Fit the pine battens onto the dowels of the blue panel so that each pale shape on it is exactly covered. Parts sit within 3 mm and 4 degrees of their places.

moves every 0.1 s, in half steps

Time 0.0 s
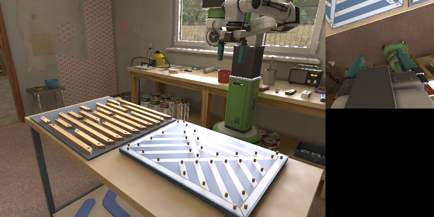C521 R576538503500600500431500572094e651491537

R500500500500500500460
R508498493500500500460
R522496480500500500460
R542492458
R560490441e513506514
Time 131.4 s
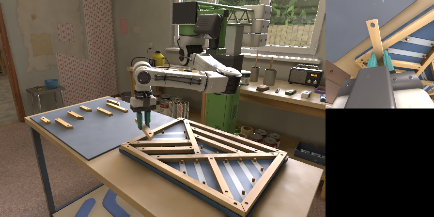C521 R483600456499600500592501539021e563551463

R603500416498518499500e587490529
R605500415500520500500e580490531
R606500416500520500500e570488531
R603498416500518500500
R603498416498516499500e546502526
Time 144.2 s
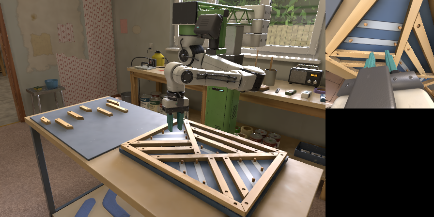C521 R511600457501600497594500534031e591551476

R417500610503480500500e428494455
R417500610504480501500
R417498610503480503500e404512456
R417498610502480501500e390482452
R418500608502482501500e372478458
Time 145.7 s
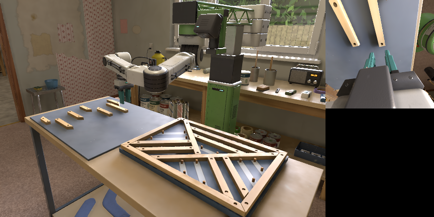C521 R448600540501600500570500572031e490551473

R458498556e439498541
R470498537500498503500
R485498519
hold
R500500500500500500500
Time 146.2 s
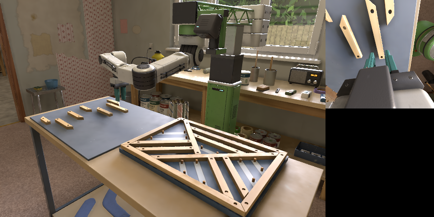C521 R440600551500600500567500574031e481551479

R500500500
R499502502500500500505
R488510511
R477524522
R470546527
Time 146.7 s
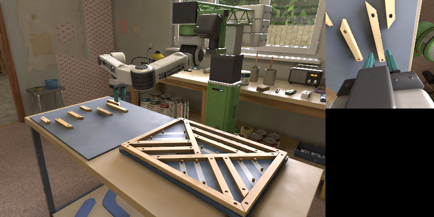C521 R437603553500600500567500574036e478552482

R472562526
R483558515
R495542506
R500522500
R500508500
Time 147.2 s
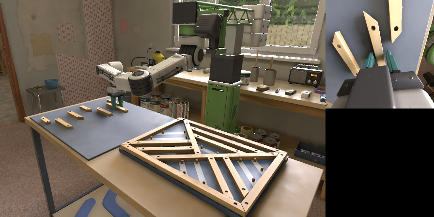C521 R433615556500600500567500574036e476560486

hold
hold
R500498500500500500464
hold
hold
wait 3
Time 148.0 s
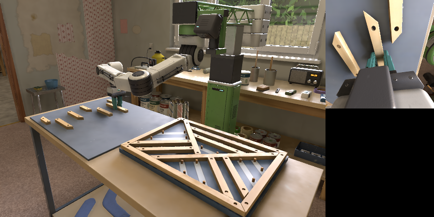C521 R433615556500600500567500574022e476560486

hold
hold
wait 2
R500482500e497484497
R503460497e495474496
R513436484500498500500e505464484
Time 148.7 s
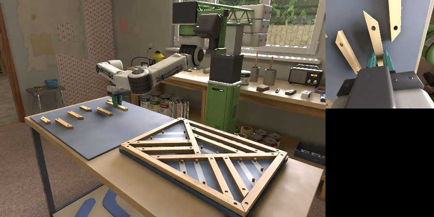C521 R433611556500600500567500574021e476557485

R526428467500494500500e524462468
R549446436500488500500e557476448
R566472412501484498500e591490432
R576490399501480498500
R579498399500476500500
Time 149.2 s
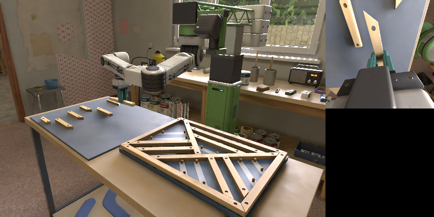C521 R447600538499600500558500581021e494552471

R576500399498472499500
R576500399498472499500e637502454
R577500398500470497500e644500464
R577500398500470500500e650498477
R576500399500470500500e647498490
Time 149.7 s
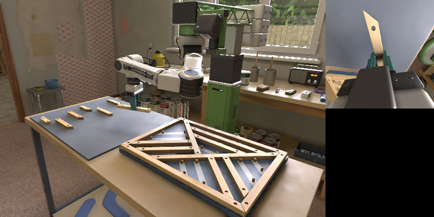C521 R467600511499600500535500594021e531553460

R579500399498470499500e641496503
R577500398500470497500e635498514
R577500398500472500500e628498526
R576500399500474500500e621494531
R576498399498474499500
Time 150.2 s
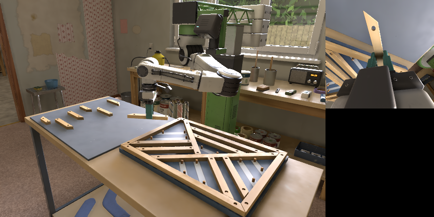C521 R487600485499600500509500600021e567552464

R575500401498478499500
R572502404500482500500
R562510416500488500500
R550518435e542496524
R530524460498498499500e529502515
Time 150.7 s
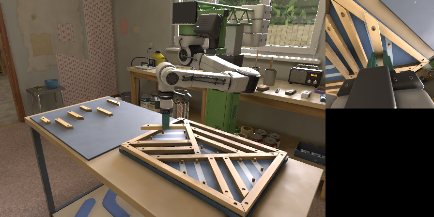C521 R505603462500600501495499600021e586552473

R516526480
R503518493
R501506498
hold
hold
R500502500
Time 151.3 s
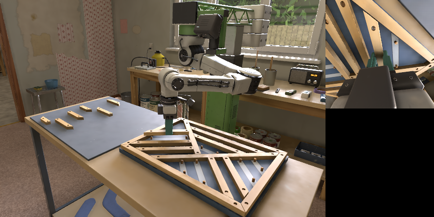C521 R507606459500600500495500600021e587554474

R500506500
R499508502
R499510502
R500512500
R501512498
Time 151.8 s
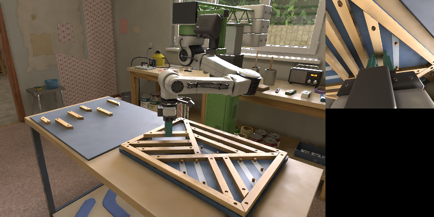C521 R507609459500600500495500600021e587555475

R500512500
R500516500
R502514501
R502512501
hold
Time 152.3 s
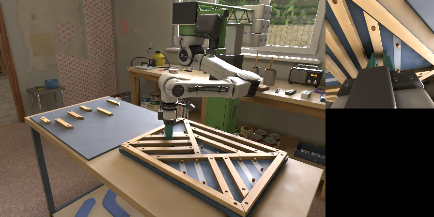C521 R507612459500600500495500600021e588557475

hold
R500504500500500500510
hold
hold
hold
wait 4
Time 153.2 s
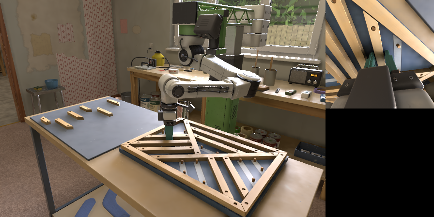C521 R507613459500600500495500600031e588558476

R499478502
R493458502
R470444509500504500500
R439442518500508500500e449464461
R408460528500514500500e416472451
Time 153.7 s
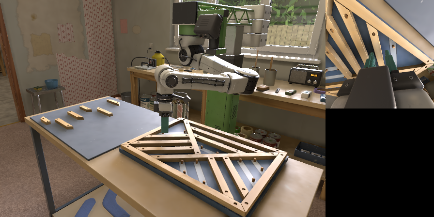C521 R500602461500600500497500600031e582552471

R386484534500516500500e392488449
R375498538500520500500e375496454
R372498538500522500500
R372498538500524500500
R372500538499524502500
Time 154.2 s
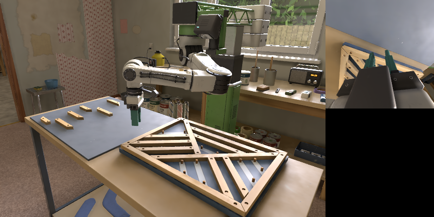C521 R468600470501600500516500599031e549550460

R375500538500526503500e371490494
R375500538500528503500
R375500538500528500500
R372500538500528500500
R373500536499526502500e377488532
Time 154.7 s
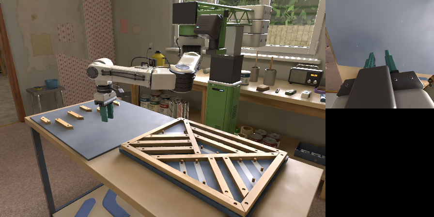C521 R435600480501600501540499592031e515548462

R373500536499526502500e379484542
R373498536499526502500e382486551
R373500536499524502500e383490562
R374498535499522502500e384488574
R378498533499520502500e390484583
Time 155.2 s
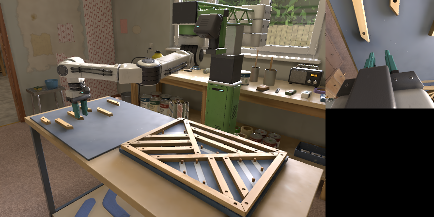C521 R401600490501600500559499581031e482545477

R394498530500516503500e402484583
R412500524500510503500
R435500514499506502500
R455498508499504502500
R478498502
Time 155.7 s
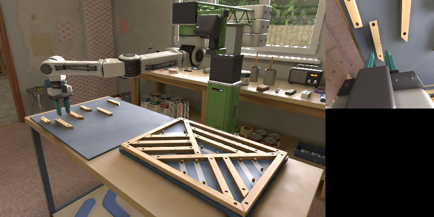C521 R381600497501600501566499575031e462542497

hold
R501500498499500502500
hold
hold
hold
hold
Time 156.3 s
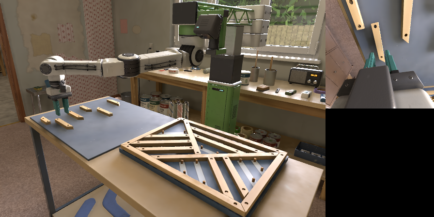C521 R379600497500600500567500574031e462542497

R492514507500500500505
R484532513
R483550515
R488558511
R495554506
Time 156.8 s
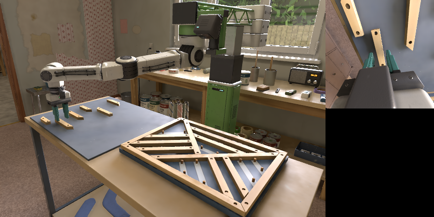C521 R377608499500600500567500574036e459546503

R497540503
R498520499
R500506500
hold
hold
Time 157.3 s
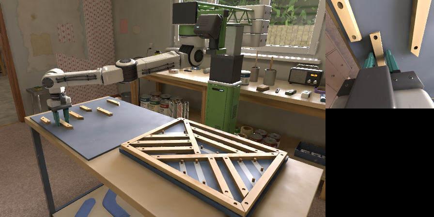C521 R376615500500600500567500574036e458549504

hold
hold
hold
R501498498
hold
hold
hold
R500500500500500500464
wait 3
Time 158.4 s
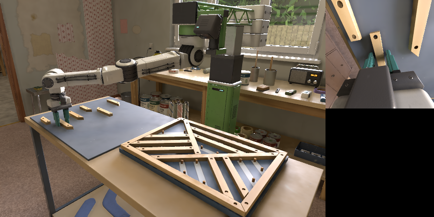C521 R376615499500600500567500574032e458549504

hold
hold
hold
hold
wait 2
R502478501
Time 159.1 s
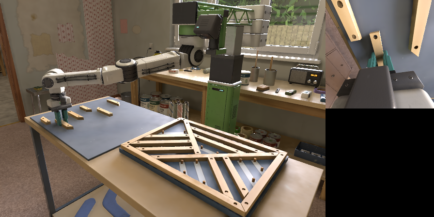C521 R376615499500600500567500574021e458549504

R504456498
R520434488500502500500
R543428473500504500500e541468433
R574446452500508500500e572476404
R599474438501512498500e594494396
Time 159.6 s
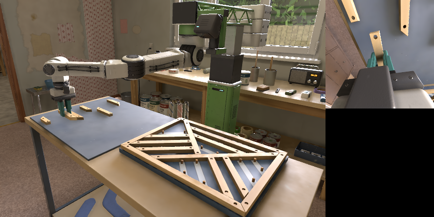C521 R388601492499600499570501572021e468542490

R612496431501514498500e606508400
R613498429501514498500e607512414
R613502429501516498500e614510425
R613500429501516498500e610508437
R613500429501518498500e612504447
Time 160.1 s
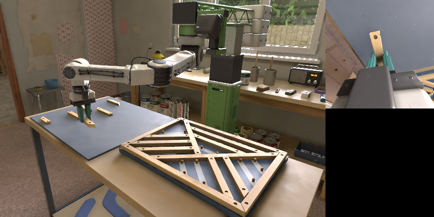C521 R414600475500600500578501562021e497545468

R612500428501520498500e612506457
R612500428501520498500e611500464
R612500428500520500500
R613500429500520500500
R613498429501520498500
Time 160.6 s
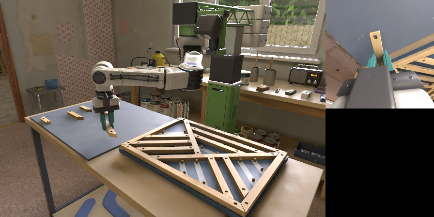C521 R447600455499600500589500546021e526546459

R610500430501520498500e602496495
R610500430500520500500e600498501
R610500430500520500500e597504507
R610500430500520500500e591508512
R610498430498520499500
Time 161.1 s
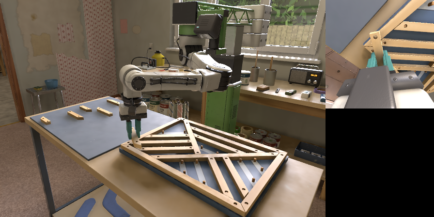C521 R476600436499600500596500528021e553547460

R612500428498520499500
R612500428500518500500
R610498430500516500500
R610498430500516500500e553512520
R610500430498516499500e545510518
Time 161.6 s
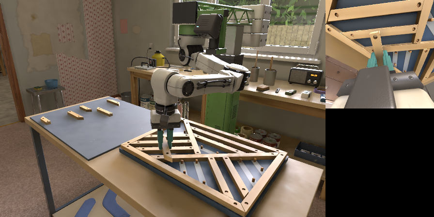C521 R505600417500600501599500513021e571548465

R610502430498514499500e539500516
R605502433498510499500e531494512
R593510442500508500500e522498510
R576516453e513498506
R547524471e506500502
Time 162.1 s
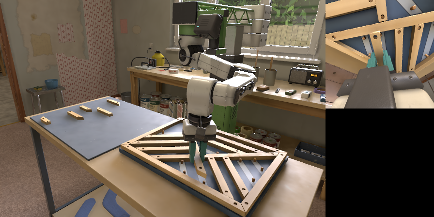C521 R529603402500600501600500505021e578548468

R523528485e502506501
R507518495e502510504
hold
hold
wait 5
R500502500
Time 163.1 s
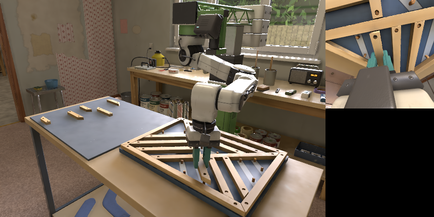C521 R531607401500600500600500505021e578549468

R500504500
R502508501
R502510501
R500512500
R499512502
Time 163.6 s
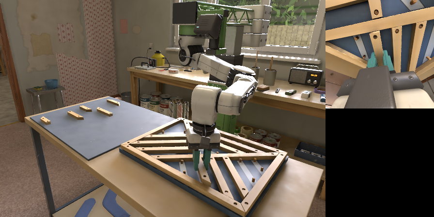C521 R531609401500600500600500505021e578551469

R499512502
R499514502
R500514500
R500512500
hold
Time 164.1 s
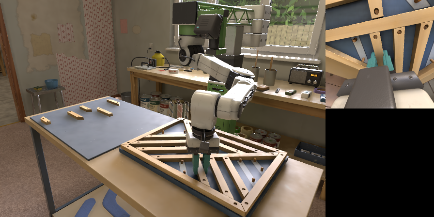C521 R531612401500600500600500505021e578552469

hold
R500502500500500500510
hold
hold
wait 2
R499500502
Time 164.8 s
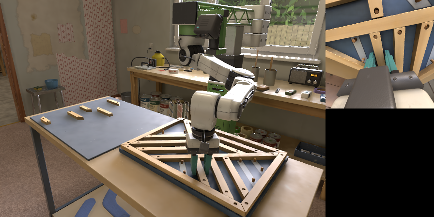C521 R531613401500600500600500505031e578553469

hold
hold
hold
R500478500
R497458503
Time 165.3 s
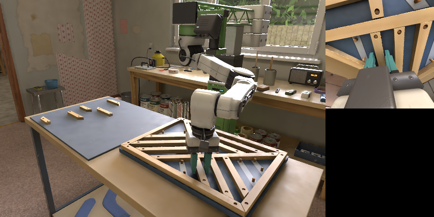C521 R531611401500600500600500505031e578552469

R481442523500498500500
R460442550500494500500
R439460576500492500500
R424484595500488500500
R417498603500486500500
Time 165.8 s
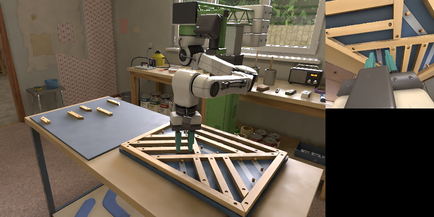C521 R517600418500600499599500513031e581550470

R416500604500484500500
R414500603502484501500e476514491
R414500603503482500500e469512488
R414498603503482500500e461500481
R415500606502480501500e452500480
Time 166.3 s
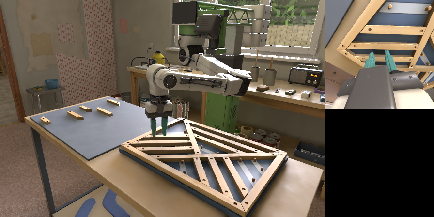C521 R497600443500600500596500526031e575554468

R416500604500480500500e448484476
R416500604502480501500e436478474
R417500603502478501500
R417500603502478501500
R414498603500478500500
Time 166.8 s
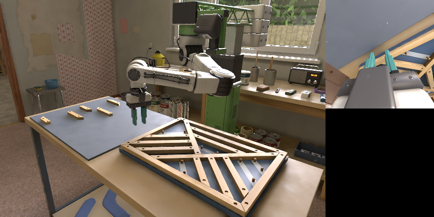C521 R473600473500600500589500546031e557552462

R414498603501480498500e390506486
R417500603500480500500e384504494
R417500603502480501500e386506501
R417500603502480501500e378508512
R416498602500480500500e374504519
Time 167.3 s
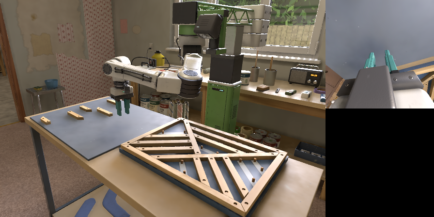C521 R450600500500600500579500561031e526554461

R417498603500482500500e374502529
R417498603500484500500e377502537
R418500601502484501500e379498549
R421500598502486501500
R430498587499490502500
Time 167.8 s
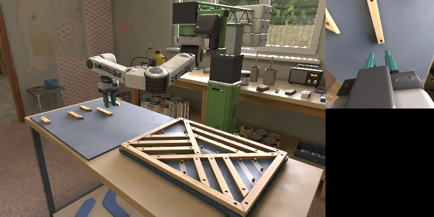C521 R429600526500600500570500572031e493554471

R441500573499492502500
R457500553
R471500536502496501500
R485498516
hold
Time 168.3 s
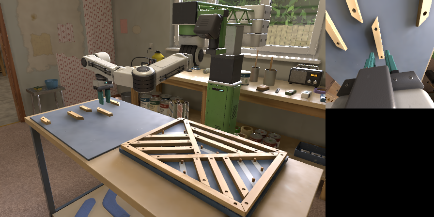C521 R420600537500600500567500574031e480554481

R500500500
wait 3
R501498498
hold
R501500498
hold
